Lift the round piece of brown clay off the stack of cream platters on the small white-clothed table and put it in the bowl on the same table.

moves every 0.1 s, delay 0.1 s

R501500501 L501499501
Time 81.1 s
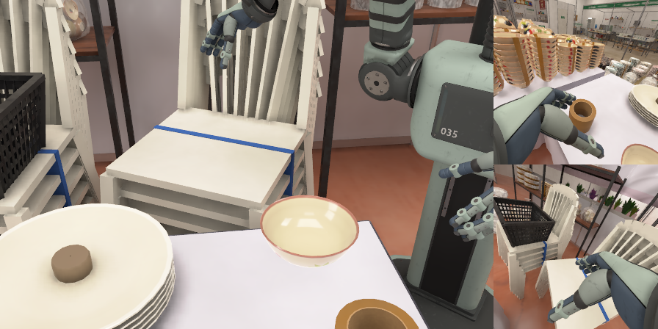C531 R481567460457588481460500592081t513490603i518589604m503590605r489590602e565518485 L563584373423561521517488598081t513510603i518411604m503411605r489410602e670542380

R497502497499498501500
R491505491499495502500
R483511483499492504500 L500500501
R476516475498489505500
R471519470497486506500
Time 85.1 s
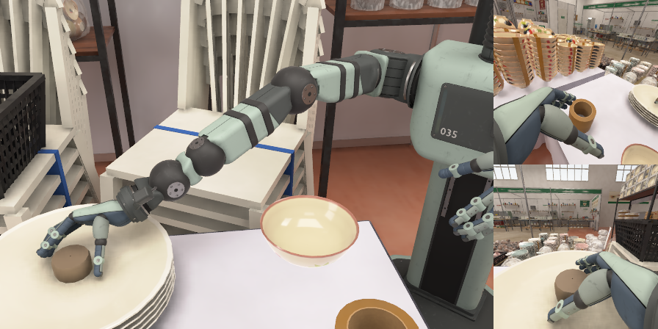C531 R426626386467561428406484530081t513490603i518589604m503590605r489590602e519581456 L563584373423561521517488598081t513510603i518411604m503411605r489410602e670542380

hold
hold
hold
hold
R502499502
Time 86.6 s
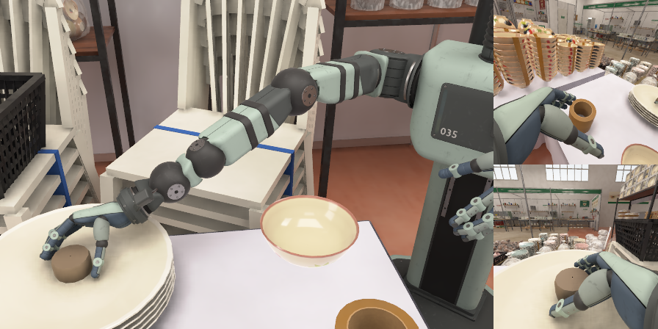C531 R426627386467561428406484530075t513495604i518582605m503583605r490583602e519581456 L563584373423561521517488598081t513510603i518411604m503411605r489410602e670542380

Rt500506500i500495500m500495500r500495500
Rt500506500i500495500m500495500r500495500
R501499502t500506500i500495500m500495500r500495500
Rt500506500i500495500m500495500r500495500
Rt500505500i500495500m500495500r500495500
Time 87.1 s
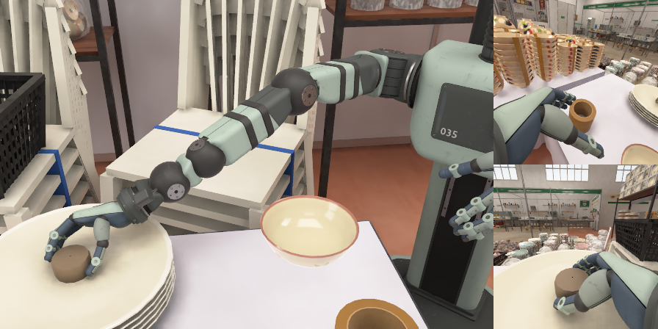C531 R426627386467561428406484530058t513504604i518574605m503575605r490575602e519581456 L563584373423561521517488598081t513510603i518411604m503411605r489410602e670542380

Rt499500500i500499500m500495500r500495500
Rt500502500m500499500r500495500
Rt500511500i500495500m500498500
Rt501521498i500490499m500496499r500499500
R502498501t501526497i500486499m500493499
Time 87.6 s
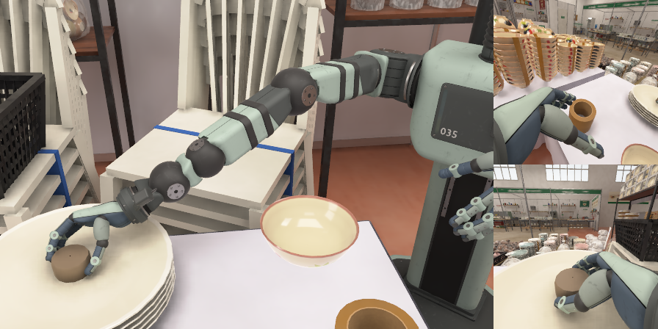C531 R426627386467561428406484530054t513506604i518572605m503573605r490570602e519581456 L563584373423561521517488598081t513510603i518411604m503411605r489410602e670542380

R505490502t501524497r500498500
R509480504t501525496i500486499m500491499
R519473507500501500500r500497500
R531472511i499486499
R541475513501502499500
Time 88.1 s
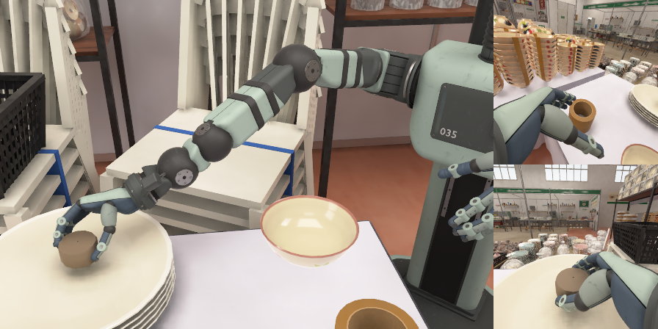C531 R431619387467561428406485530052t513508605i518571605m503573605r490570602e520570458 L563584373423561521517488598081t513510603i518411604m503411605r489410602e670542380

R547481514502503499500
R550486514502502499500e524460505
R551489514502502499500e525466504
R551492515503503499500
R552494515
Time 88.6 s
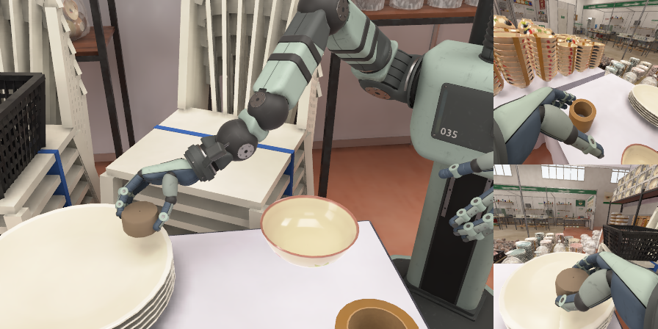C531 R457611395465564431407485533051t513508605i517571605m503573605r490570602e531546463 L563584373423561521517487598081t513510603i518411604m503411605r489410602e670542380

R551496514502502499500
R551498514502503499500
R552500514502503499500
R552501514502503499500
R551502514502503499500
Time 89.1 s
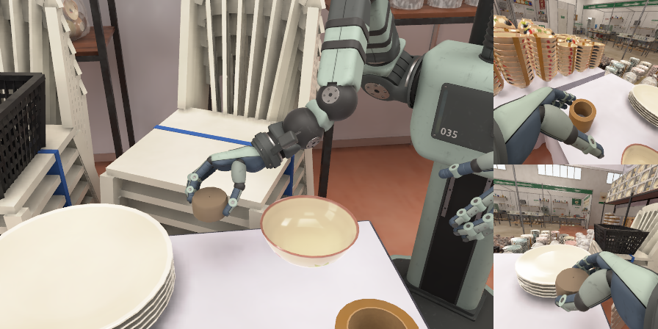C531 R484609402463567435408485537051t513508605i517571605m503573605r490570602e544534465 L563584373423561521517487598081t513510603i518411604m503411605r489410602e670542380

R551504514502503499500
R551506514502502499500
R551507514502502499500
R550510514502503499500e522502489
R549512514502503499500e519505487
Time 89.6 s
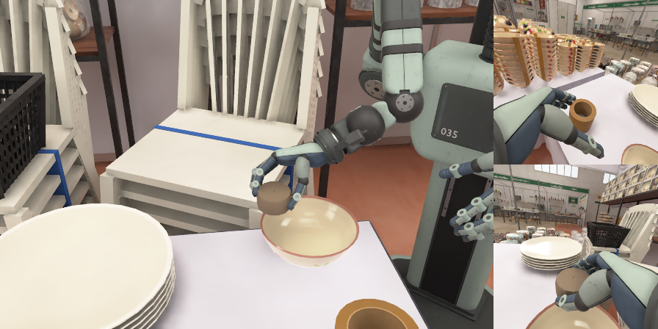C531 R511612410461569439410484540051t513508605i517571605m503573605r490570602e562529461 L563584373423561521517487598081t513510603i518411604m503411605r489410602e670542380

R541514511502502499500
R531513508501502499500e514508486
R517509505e504507491
Re499504496
hold
